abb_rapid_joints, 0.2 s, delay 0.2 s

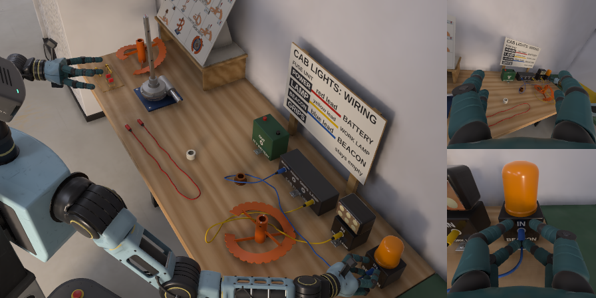R joints 8 36 58 59 66 -39 31, 427 -795 62, 82 -48 -31, -50 -86 0, 23, tips 19 -20 131, 19 19 131, -19 9 128, -19 -8 128. L joints 18 50 -2 140 -97 45 -77, 435 88 361, 53 -84 -7, -79 -53 31, 112, tips 19 66 131, 19 -66 131, -19 -66 131, -19 66 131. Torso joints 616. Base. Camera -326 -784 1180, 60 35 -72, 51 -86 1
T_ROB_R: MoveAbsJ [7.7,35.7,57.8,58.8,65.9,-39.0,30.8], vmax, fine, tool0;
T_ROB_R: g_MoveTo 23.3;
T_ROB_R: Set_thumb [18.5,-20.0,131.2];
T_ROB_R: Set_index [18.6,19.5,131.0];
T_ROB_R: Set_middle [-18.6,8.9,128.2];
T_ROB_R: Set_ring [-18.6,-8.4,127.7];
T_ROB_L: MoveAbsJ [18.1,49.6,-2.2,140.2,-96.6,45.1,-77.0], vmax, fine, tool0;
T_ROB_L: g_MoveTo 111.7;
T_ROB_L: Set_thumb [18.6,66.1,131.0];
T_ROB_L: Set_index [18.6,-66.1,131.0];
T_ROB_L: Set_middle [-18.6,-66.1,131.0];
T_ROB_L: Set_ring [-18.6,66.1,131.0];
Set_torso [615.8];
Set_base [0.0,0.0,0.0];

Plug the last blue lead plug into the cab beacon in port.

T_ROB_R: MoveAbsJ [6.2,34.3,58.9,61.3,66.3,-39.4,31.0], vmax, fine, tool0;
T_ROB_R: g_MoveTo 23.5;
T_ROB_R: Set_thumb [18.5,-19.5,131.4];
T_ROB_R: Set_index [18.6,19.5,131.3];
T_ROB_R: Set_middle [-18.6,-7.5,120.0];
T_ROB_R: Set_ring [-18.6,7.4,119.9];
T_ROB_L: MoveAbsJ [17.9,49.6,-2.0,140.4,-96.5,45.1,-77.0], vmax, fine, tool0;
Set_base [0.1,-0.1,0.0];
